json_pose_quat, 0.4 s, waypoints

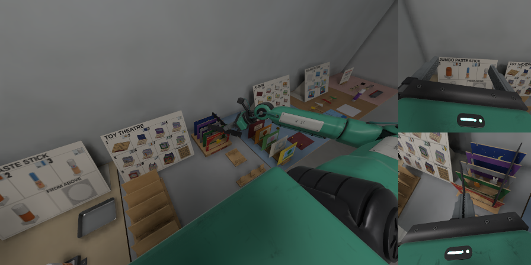R 498 -432 229, 53 44 -72, 55 -83 -10, 2. L 467 516 483, 95 -11 -29, -13 -99 -5, 110. Base. Head -30 46. Camera 122 -41 730, 60 -35 -72, -50 -86 0
{"right": {"position": [0.498, -0.432, 0.229], "rotation": [0.153, -0.893, -0.251, -0.340], "gripper": 0.002}, "left": {"position": [0.467, 0.516, 0.483], "rotation": [0.017, 0.801, -0.067, 0.595], "gripper": 0.110}, "base": [0.000, 0.000, 0.000], "head": [-0.527, 0.799]}

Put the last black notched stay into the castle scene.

{"right": {"position": [0.582, -0.381, 0.234], "rotation": [0.034, -0.920, -0.062, -0.387], "gripper": 0.000}, "left": {"rotation": [0.018, 0.800, -0.067, 0.596]}}
